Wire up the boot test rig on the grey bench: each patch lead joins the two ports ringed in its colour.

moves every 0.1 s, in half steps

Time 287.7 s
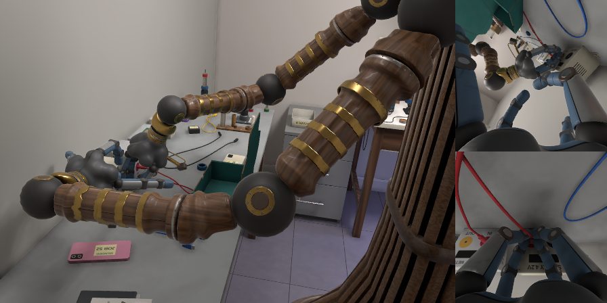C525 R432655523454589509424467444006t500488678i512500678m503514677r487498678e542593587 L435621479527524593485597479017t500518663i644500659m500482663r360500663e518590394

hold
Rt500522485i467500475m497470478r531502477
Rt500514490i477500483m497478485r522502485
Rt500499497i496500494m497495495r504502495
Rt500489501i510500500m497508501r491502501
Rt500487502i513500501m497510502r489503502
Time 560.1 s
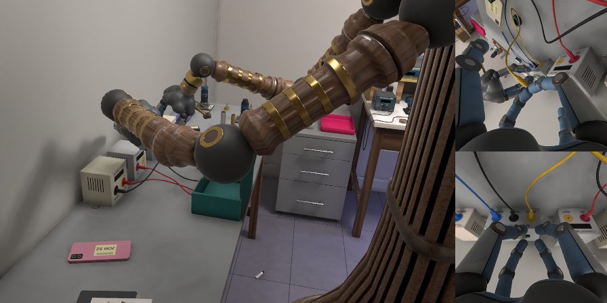C525 R447636590450586510426464443029t500476679i525500679m500525679r475500679e579601613 L444624549516557580489582444000t500506662i615500677m500491663r384500677e501577414

hold
R502496499
hold
R502498499
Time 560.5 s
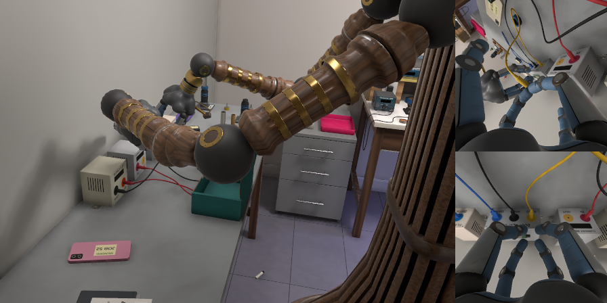C525 R447636590450586510426464443029t500476679i525500679m500525679r476500679e579601613 L444624549516557580489582444000t500506662i615500677m500491663r384500677e501577414

hold
hold
R510492494485498500500 L516492491515490500500
R521488487465494499500 L532486482529478501500
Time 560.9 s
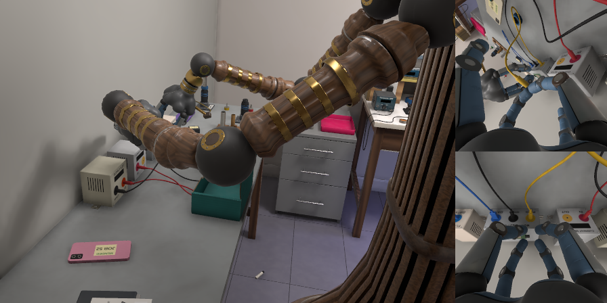C525 R447636590450587506427462444029t500476679i525500679m500525679r476500679e580601612 L445623549514554583491584447000t500506662i615500677m500491663r384500677e504580412

R529482481450490499500 L540482477537472500500e594586444
R534480477439488499500 L543478478540470498500e607588455
R534480477430488499500 L540482481539470499500e619592479
R535482475423486497500 L537484485536472498500e624590501
